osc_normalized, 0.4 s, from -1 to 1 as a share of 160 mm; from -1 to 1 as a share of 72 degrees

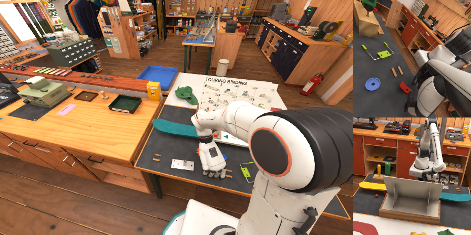R 353 115 25, 0 0 -100, -74 -68 0, 12, tips 24 43 154, 25 90 157, 9 61 105, -14 57 94, -30 56 84. Base. Camera 17 186 700, 66 25 -70, 36 -93 0

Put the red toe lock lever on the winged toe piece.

[0.008, -0.001, -0.110, 0.000, -0.006, 0.007, 0.83, 0.000, 0.000, 0.000, 0.000, 0.000, 0.000, 0.000, 0.000, 0.000, 0.000, 0.000, 0.000, 0.000, 0.000, 0.000, 0.000, 0.000, 0.000]
